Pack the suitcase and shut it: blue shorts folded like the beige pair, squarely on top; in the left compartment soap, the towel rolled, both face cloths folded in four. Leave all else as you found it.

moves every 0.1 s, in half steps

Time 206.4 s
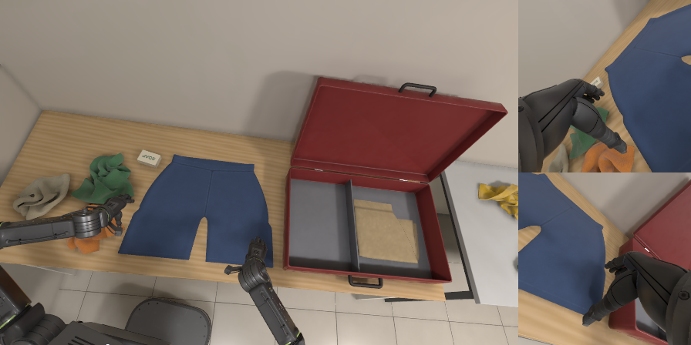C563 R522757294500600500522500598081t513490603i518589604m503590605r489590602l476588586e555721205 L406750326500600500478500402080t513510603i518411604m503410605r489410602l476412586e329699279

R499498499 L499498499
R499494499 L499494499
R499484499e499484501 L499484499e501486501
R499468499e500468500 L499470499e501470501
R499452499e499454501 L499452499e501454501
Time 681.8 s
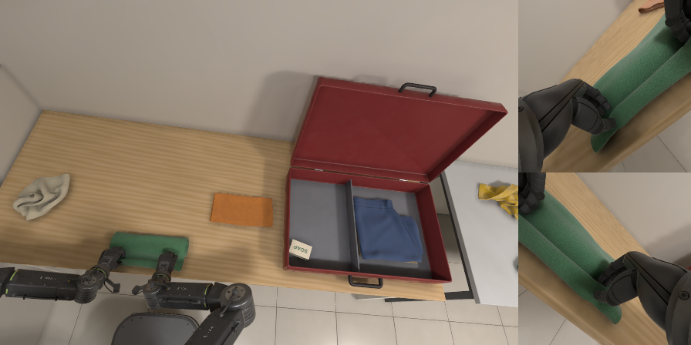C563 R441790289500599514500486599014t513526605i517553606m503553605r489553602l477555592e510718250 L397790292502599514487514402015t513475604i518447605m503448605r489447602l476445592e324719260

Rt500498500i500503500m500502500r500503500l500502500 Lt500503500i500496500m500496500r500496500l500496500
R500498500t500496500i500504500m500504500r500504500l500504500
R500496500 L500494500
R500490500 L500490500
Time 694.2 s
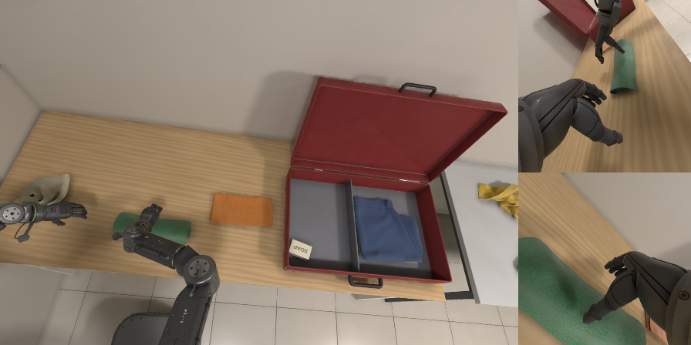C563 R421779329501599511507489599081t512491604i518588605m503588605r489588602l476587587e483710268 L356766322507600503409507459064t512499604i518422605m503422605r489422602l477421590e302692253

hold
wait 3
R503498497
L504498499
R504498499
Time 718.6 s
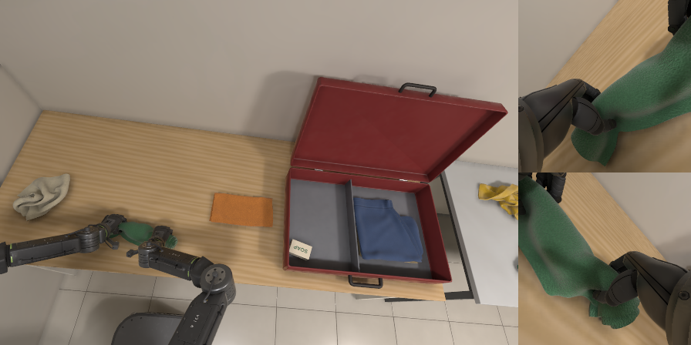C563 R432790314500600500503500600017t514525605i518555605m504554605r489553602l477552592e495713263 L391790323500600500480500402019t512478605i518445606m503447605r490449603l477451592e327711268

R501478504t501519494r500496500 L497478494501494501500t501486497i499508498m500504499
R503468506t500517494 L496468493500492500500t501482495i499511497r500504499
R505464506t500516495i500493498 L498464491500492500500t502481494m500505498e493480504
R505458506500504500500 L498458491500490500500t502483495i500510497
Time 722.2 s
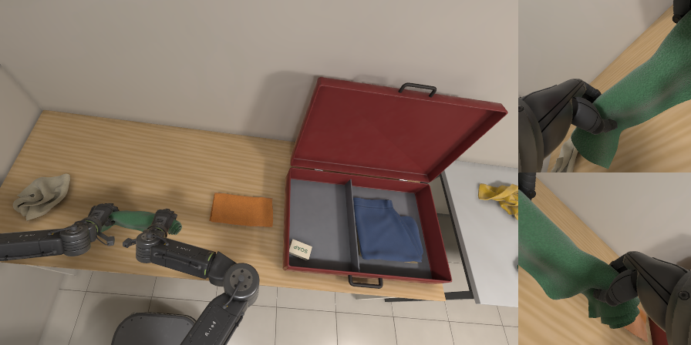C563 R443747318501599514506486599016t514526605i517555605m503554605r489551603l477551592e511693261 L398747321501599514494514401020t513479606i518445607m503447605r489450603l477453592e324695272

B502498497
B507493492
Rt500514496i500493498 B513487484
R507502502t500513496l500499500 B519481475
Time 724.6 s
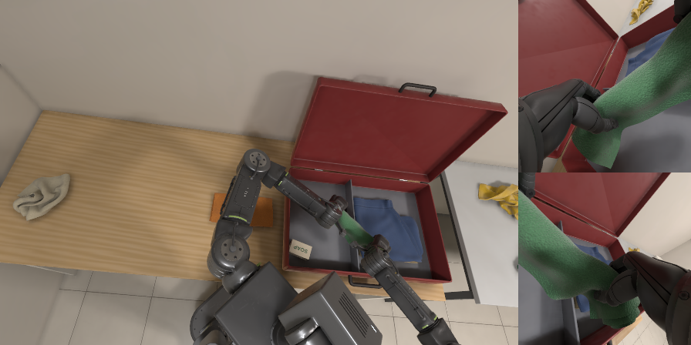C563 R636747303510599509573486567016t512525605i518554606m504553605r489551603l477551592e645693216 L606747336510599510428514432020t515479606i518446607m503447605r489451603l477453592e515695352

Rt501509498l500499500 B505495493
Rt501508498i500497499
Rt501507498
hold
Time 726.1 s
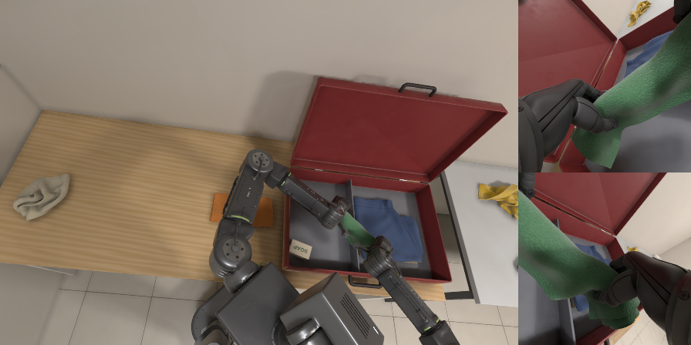C563 R637747303510599509573486567018t513524605i518555606m504553605r490551603l477550592e647693214 L607747336510599510427514433020t515479606i518446607m503447605r489451603l477453592e519695352

R493500504500508500500t501512497i499494499e498492518 L508500512500512500500
R488502508501518499500m500497499e494488535 L519502526501524499500
R484504515501526499500t501512497e489478556 L525504539501536499500
R482504516501528499500e488462563 L528504545500540497500
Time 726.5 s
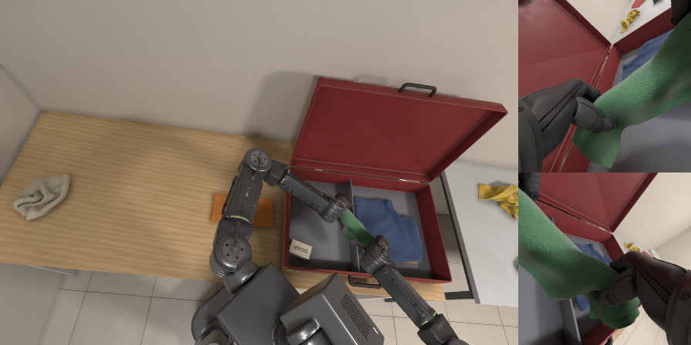C563 R636748304511599509579486560017t512524605i517554606m503553605r490551603l477550592e646691218 L610748340511599508419514443020t515479606i518446607m503447605r489451603l477453592e517694352

R481504518501530499500t501510498i500496499e481440577 L528504545500542497500
R482502516500530497500t501509498m500498500e477424581 L528504545500544497500
R482504516500530497500t501509498i500497499e467422585 L529504544500544497500e497488503
R482504516500530497500t501508498e460430583 L531504545502544496500e508486500
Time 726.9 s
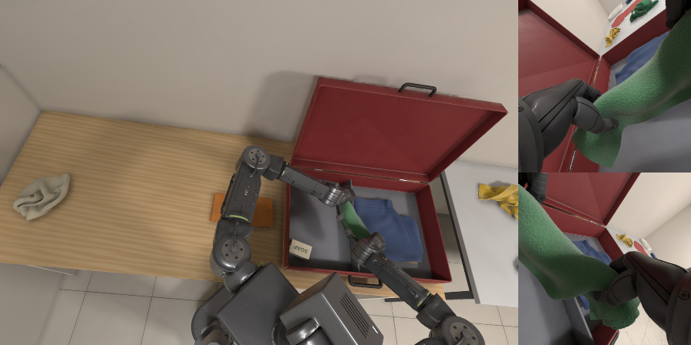C563 R633749307513599507587485546018t512524605i518555606m503553606r490551603l477550592e643681231 L615749347513599505408514464020t516479606i518446607m503447605r489451603l477453592e516692353

R482508519500530497500t501507498i500497499m500499499e454440583 L531508542500542494500e516484499
R482510519502528496500i500497499e449450580 L531512539502540493500
R482514522500528494500e443464580 L531514537500540492500
R481516523502526493500t502511498i500496499m500497499e439476578 L533516535502538493500
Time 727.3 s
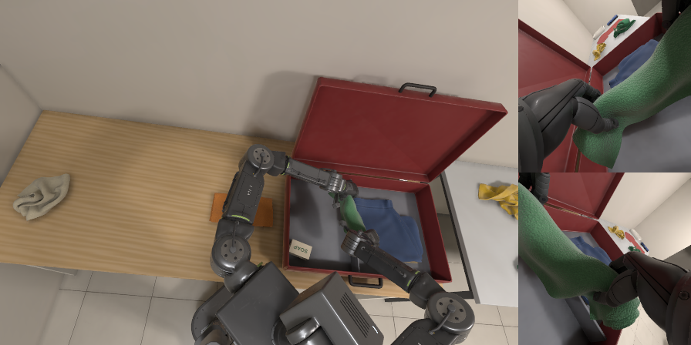C563 R630751311516598505593483531019t512523605i518555605m503554605r490551602l477550592e635672244 L621752353517599502402517486020t516479606i518446607m503447605r489451603l477453592e518689353

R481518523502526493500t502516496i500493498m500496499e436486575 L534514537502538493500
R479520525502526493500t503521494i499490498m500495499e435490568 L534516537503536492500
R482522522502526493500t503519494i499491497e438504563 L533520532502538490500
R484526521502526493500t503516495i499493498m500496499e440510556 L529526525502538490500
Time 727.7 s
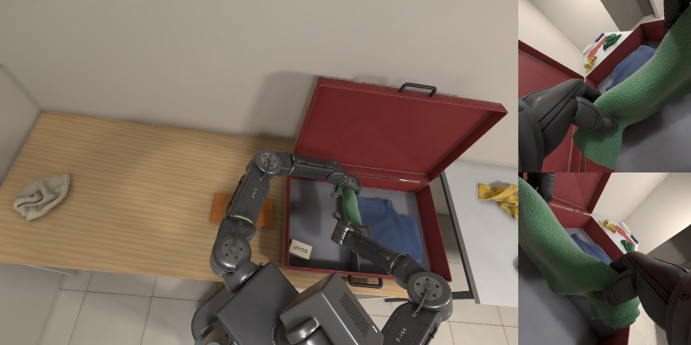C563 R627755315521598504596479517015t511525605i517553605m503553605r490551603l477550592e625670255 L626755360520598498402520506019t516479606i518446607m503447605r489451602l477453592e524693351

R489536515503520492500t503513497i500495499m500497499e449526547 L522536518500530489500
R495548510502512490500t503510498i500496499m500498499e457534536 L517548509499518487500
R500558503502504487500t502509498i500497499e466546528 L513558502499506484500
R504564499501502486500t502508498m500498499r500496500e469554526 L510566499499502484500
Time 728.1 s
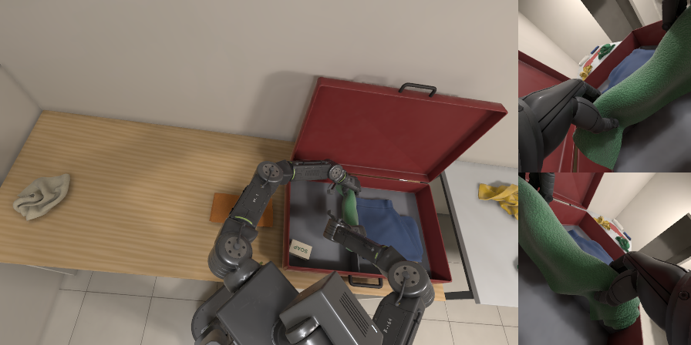C563 R627763317526596503596473511017t511524605i518555606m503553606r490551603l477550592e618675262 L630763362526596495405527516019t516479606i518446607m503447605r489451603l477453592e529704346

R506566497502500485500t502507498i500497499 L507568499499500484500
R504564496502500485500t502507499m500498500 L506566497499500484500
R504560496503500489500t502509498m500498499r500497499 L504562496
R502556496503500492500t502513497i500495499m500497499 L502556496500500492500
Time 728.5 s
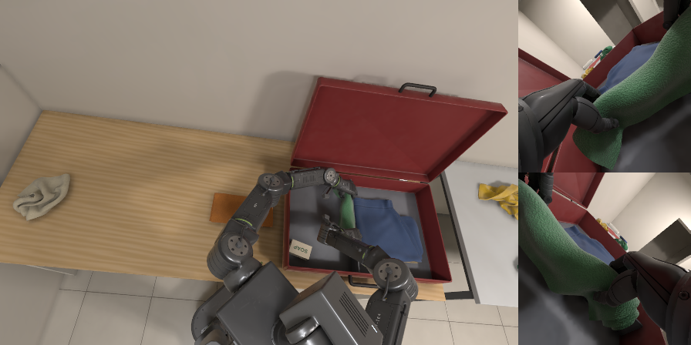C563 R628773317534594503594466510018t512523605i518555605m503553606r489550603l477550592e613685265 L631773362533594494407534516019t516478606i518446607m503447605r489451603l477453592e532715340

R502550496502500493500t502512497 L500550494500500494500
R500548497t501511498 L499546496500500494500
R497544497502500496500t501510498i499496499m500498499 L496542496e538516462
R494540497502500496500t501509498 L494538497502498496500e540510463
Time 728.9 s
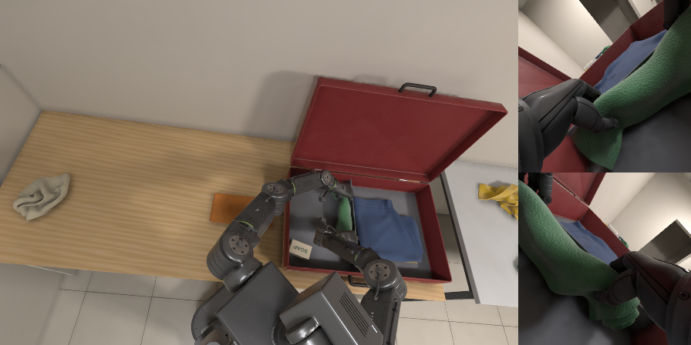C563 R628781317536593504593464510018t511524605i518555606m503553606r489550603l477550592e611693266 L631781362536593493408537516019t516478606i518446607m503447605r489451603l477453592e537719334

R492534497t501508498i500497499 L490534495e532508470
R489528497t501507498 L487528495e522508477
R485522498t501506499 L482520495e506510489
R482518498t501508498 L480516496e496510496
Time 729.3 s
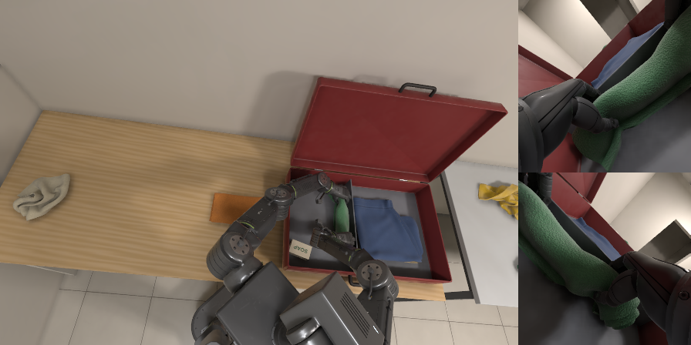C563 R627786317537593504592463510018t512523605i518555605m503553606r489550603l477550592e608698266 L630786362537593494409537515019t516478606i518446607m503447605r489451603l477453592e540721330

R480514499t502512497i500495499 L478512496500500500500e487510504
R479512498t502514497i499494499m501497499 L478510496e481508509
R479508498 L478506496e477508510
R479506498500500503500 L476504498500500503500e477508510
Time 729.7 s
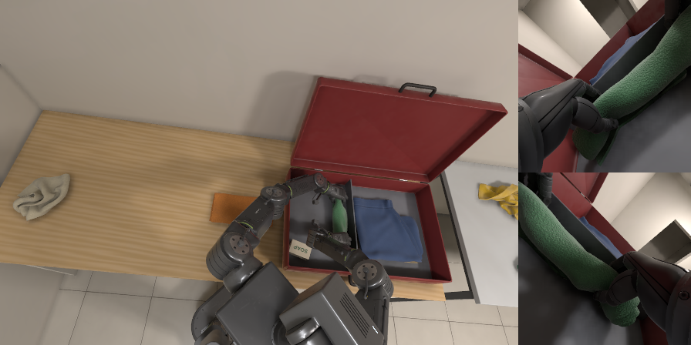C563 R623788317537593504592462510017t512525605i517555606m504553605r489550603l477550592e606700267 L626788362537593494409538515019t515479606i518446606m503447605r489451602l477453592e536722332

R479506498t501511497i500495499r500496499 L476504498e478506509
R480506499t501509498m500498499e487502507 L476504498e478508509
R485506498500500503500t501508498i500496499 L483504496e487504507
Rt501507498i500497499r501497499
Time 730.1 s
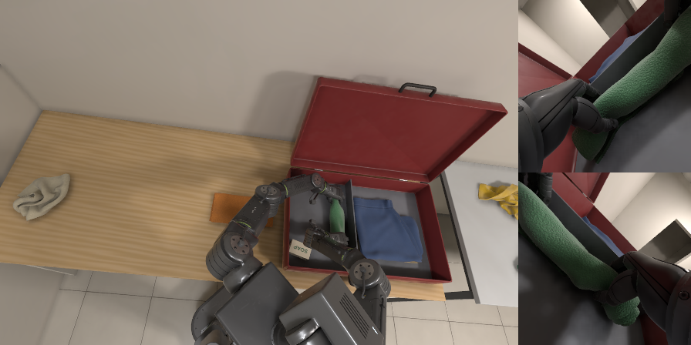C563 R620788317537593504592463510018t512524605i518555606m504554605r489550603l477550592e604700267 L623788362536593494408537515019t515479606i518446606m503447605r489451602l477453592e532724334

Rt501507498
Rt501506499m500498500
Rt501509498i500496499
Rt501513497i500494499m500497499
Rt501512497m500498499r500498499 L496502498500500503500t498494499i499503499m500501500r501500500l500499500
R499502499500500503500t500505498i500499499m500502499r500503499l499505500 L499502499501500504500t498498499i500499499m500497500r500495500l500494500
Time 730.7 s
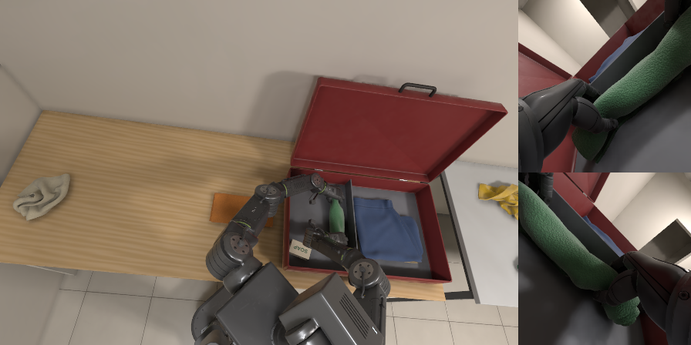C563 R620788317536593504593464510018t513524605i518555606m504554605r489550603l477550592e603700268 L623789362536593494408537515020t515479606i518445606m503447605r489451603l477453592e531723334

R501502499500500506500t500496499i500505500m500507500r500507499l498512500 L499500499t498503499i500494499m500492500r500490500l499488500
R501500499t500492499i500507500m500508500r500510499l500510500 L499500499503500506500t498505499i500493499m500491500r501491499l500485500
R501500499500500506500t500492499i500506500m500508500r500510499l500508500e513504493 L499498499501500507500t498506499i500494499m501492500r501490499l500489500
R500498497500500506500t500493500i500504500r500509499l501506499e514504492 Lt498505499i500496499m501495500r501492499l501493499
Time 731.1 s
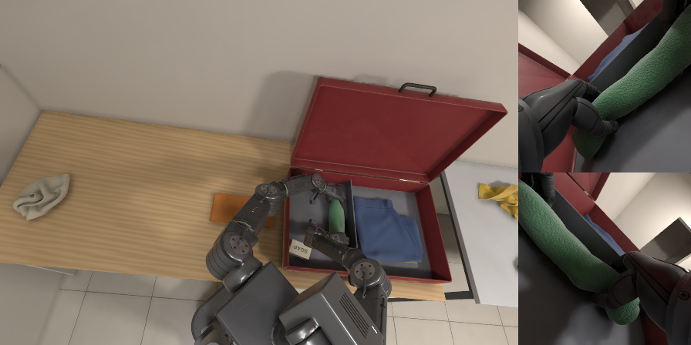C563 R620789318534594504593466511032t513518604i518562605m503562605r489560602l476561592e604700267 L623789362534594495407534515031t514482605i518438605m503438605r490440602l476438592e531723334

R500498497t500497500m500501500r500505500e513502491 L499496496500500506500t498504499r500496500
R500496497500500506500t500500501i500501500r500501500e513502493 L499496496501500504500t498503499m499500500
Rt500496500i500506500m500504500r500503501l500505500e510502493 L499496496501500504500t498508499i499495500m500496500r500496501l500495500
R500496497500500506500t500491500i500513499m500510500r500509500l500511500 L499496496501500504500t499514499i499488500m500491500r500491500l500489500
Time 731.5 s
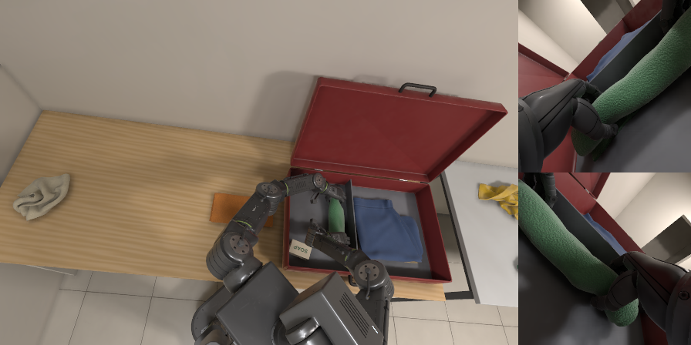C563 R620789318531595503594468511038t513514605i518565605m503564605r489565602l477566591e607700266 L623789362531595495406532515038t512486604i518435605m503436605r490435602l477435591e531722335

Rt500485500i500519499m500515500r500514500l501512499 Lt499521499i500484500m500486500r500486500l500488499
Rt500484500i500516499m500516500r500515500l501511497 L500496497501500504500t500524498i500488500m500485500r500486500l500488498
R503498497500500503500t500489500i500508500l500507498e509508495 L500496497t500520498i500492500r500489500
R501498499500500503500i500501501 L499498496501500504500t501516497
